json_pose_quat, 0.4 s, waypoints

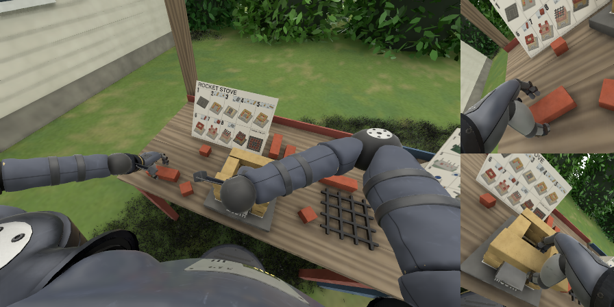R 349 22 975, -1 -1 -100, 99 -17 0, 42, tips 15 18 124, 24 75 126, 6 75 126, -10 43 56, -22 42 51. L 417 405 854, 0 0 -100, -100 4 0, 65, tips 15 -7 124, 24 -87 125, 6 -87 125, -10 -40 66, -21 -39 60. Base. Camera 123 15 1464, 59 12 -80, 21 -98 0
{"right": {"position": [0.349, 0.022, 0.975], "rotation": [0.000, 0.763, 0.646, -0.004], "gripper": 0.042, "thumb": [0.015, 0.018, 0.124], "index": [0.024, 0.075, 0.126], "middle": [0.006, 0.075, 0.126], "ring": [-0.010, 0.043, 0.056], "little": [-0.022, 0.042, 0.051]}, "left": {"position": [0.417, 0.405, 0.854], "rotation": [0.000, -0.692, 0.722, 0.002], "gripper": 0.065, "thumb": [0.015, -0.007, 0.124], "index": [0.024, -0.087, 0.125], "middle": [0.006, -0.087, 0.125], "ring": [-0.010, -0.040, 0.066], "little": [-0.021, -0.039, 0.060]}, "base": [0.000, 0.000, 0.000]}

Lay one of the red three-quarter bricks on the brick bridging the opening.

{"right": {"position": [0.348, 0.021, 0.946], "gripper": 0.027, "thumb": [0.018, 0.052, 0.113], "index": [0.021, 0.056, 0.122], "middle": [0.005, 0.056, 0.119], "ring": [-0.010, 0.044, 0.055], "little": [-0.021, 0.041, 0.051]}, "left": {"position": [0.417, 0.405, 0.828], "rotation": [-0.001, -0.695, 0.719, 0.002], "gripper": 0.030, "thumb": [0.015, -0.022, 0.124], "index": [0.024, -0.071, 0.125], "middle": [0.006, -0.071, 0.125], "ring": [-0.010, -0.041, 0.066]}}
